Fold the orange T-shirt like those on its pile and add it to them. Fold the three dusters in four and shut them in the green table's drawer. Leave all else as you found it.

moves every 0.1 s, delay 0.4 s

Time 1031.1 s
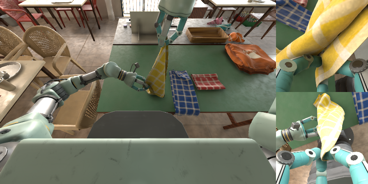C558 R524547335490599502558507419000t500491643i506504643m492503643e594500306 L516615333590541482525421444000t500508642i507497642m494498641e404591305 E500558

hold
Lm526514477
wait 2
R499498501500501500500 L498494497498499502500
R498497505501502500500 L497489494497497504500
R496496509501504501500 L495481491494494508500
R494495512501505501500 L494476489493492511500
R493494514501506501500 L493473488491491512500
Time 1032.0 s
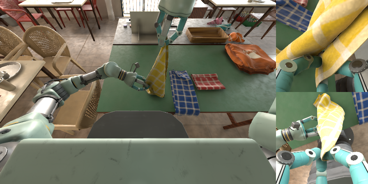C558 R524547335490599502558507419000t500491643i506504643m492503643e594500306 L516615333590541482525421444000t500508643i506497642m495498641e404591305 E500558

R493494515501507501500 L493472487491490513500
R493494515502507500500 L493473487491489512500
R492494514502506500500 L494473488491489512500
R492494513502506500500 L494474488491488512500
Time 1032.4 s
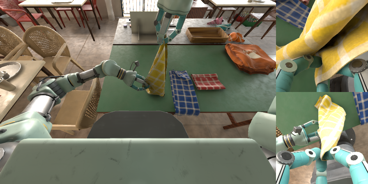C558 R523547337489599503555508417000t500491643i506504643m492503643e593500307 L515611331587546484533420450000t500508643i506497642m495498641e402586306 E500558

R491493513501506500500 L494474489491488512500
R491494513501506500500 L494475489491488512500
R491494513501506500500 L494476490491488512500
R491494513502506500500 L494476489491488513500
